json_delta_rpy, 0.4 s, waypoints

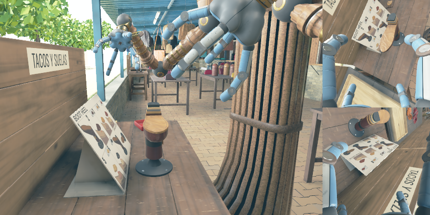R 616 -242 426, 34 64 -69, 92 -9 38, 187, tips 0 -103 179, 146 0 157, 0 103 179, -146 0 157. L 587 381 417, 34 -62 -70, -81 -57 12, 187, tips 0 103 179, 103 0 179, 0 -103 179, -103 0 179. Camera 909 852 433, -42 -88 -22, -90 43 0

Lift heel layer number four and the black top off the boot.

{"right": {"position": {"x": 0.1, "y": -0.4, "z": -0.1}, "rotation": {"roll": 0.1, "pitch": 0.0, "yaw": 0.0}, "grip": 0.82, "thumb": {"thumb_x": 0.0, "thumb_y": 11.7, "thumb_z": 0.0}, "index": {"index_x": -0.8, "index_y": 0.0, "index_z": 0.0}, "middle": {"middle_x": 0.0, "middle_y": -17.7, "middle_z": -0.1}, "ring": {"ring_x": 0.8, "ring_y": 0.0, "ring_z": 0.0}}, "left": {"position": {"x": -5.9, "y": -83.3, "z": -19.7}, "rotation": {"roll": 8.2, "pitch": 6.9, "yaw": 7.3}, "grip": 0.81, "thumb": {"thumb_x": 0.0, "thumb_y": -11.8, "thumb_z": 0.0}, "index": {"index_x": -18.5, "index_y": 0.0, "index_z": -0.1}, "middle": {"middle_x": 0.0, "middle_y": 18.5, "middle_z": -0.1}, "ring": {"ring_x": 18.5, "ring_y": 0.0, "ring_z": -0.1}}}
